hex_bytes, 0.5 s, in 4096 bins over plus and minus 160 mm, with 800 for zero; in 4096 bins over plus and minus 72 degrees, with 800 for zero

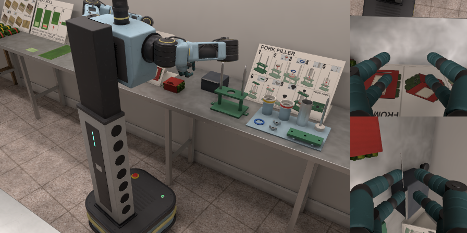R 78 734 1566, 41 68 60, 38 -73 57, 14, tips 18 -15 130, 19 15 131, -19 14 131, -19 -13 131. L -194 729 1669, -19 94 -29, -84 0 55, 50, tips 19 33 131, 19 -33 131, -19 -33 132, -19 33 131. Base. Camera 1639, 0 55 83, 100 0 0

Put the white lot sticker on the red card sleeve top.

AB377F79484A8097FDC5E80D7D880B8008008008008008008007F18018078068038008008008D6800800800800800800800800800800800800800800800
